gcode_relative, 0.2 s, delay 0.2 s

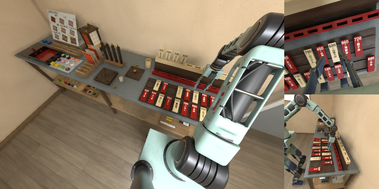R 561 -92 120, -12 0 -99, 1 -100 0, 55. Base. Camera -16 161 718, 49 20 -85, 38 -92 0

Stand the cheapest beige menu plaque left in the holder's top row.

G91 G1 X-0.6 Y-2.9 Z-16.4 A0.1 B4.6 C0.0 S54.9
